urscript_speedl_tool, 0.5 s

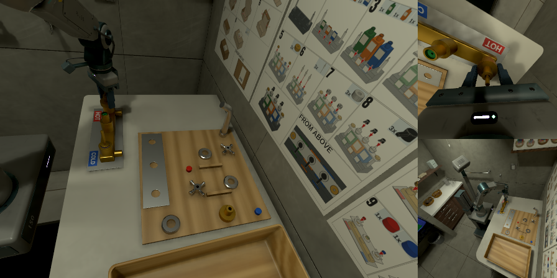R -272 479 603, 0 100 0, -73 0 68, 44. Base. Camera 1432, 13 70 70, 98 -19 0

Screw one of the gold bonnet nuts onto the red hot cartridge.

speedl(in_tool([-0.001, -0.001, -0.001, 0.00, -0.02, 2.13]), a=5)
rq_move(166)
set_base([0.000, 0.000, 0.000])
